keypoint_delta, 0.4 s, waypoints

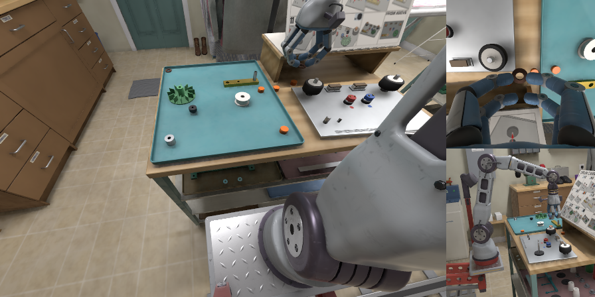R 231 221 477, -1 100 -1, -100 -1 -10, 18, tips 18 -18 131, 18 16 131, -18 13 130, -18 -12 130. Base. Camera 317, 0 81 58, 100 0 0

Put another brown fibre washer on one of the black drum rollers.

R554512499487499498517500501t500502499i500497498m500501501r500499501 B500500500
